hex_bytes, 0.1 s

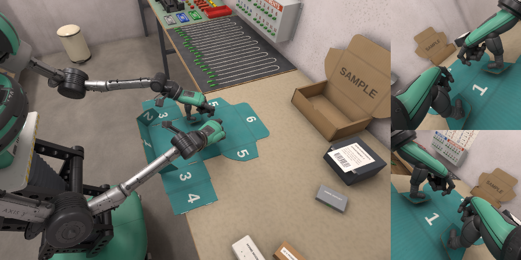R 36 662 526, 15 93 33, 66 -34 67, 29, tips 16 16 107, 16 76 107, 6 43 74, -10 40 66, -21 39 60. L 6 662 616, 32 93 -16, -94 34 9, 29, tips 16 -16 107, 16 -77 107, 6 -43 75, -10 -40 66, -22 -39 59. Base. Camera 693, -3 76 65, 100 4 0

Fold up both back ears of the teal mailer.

7F87F383788E81B846B478008008008008008008008008008008008008008008007FB8098307848127CDB27800800800800800800800800800800800800800800800800800800
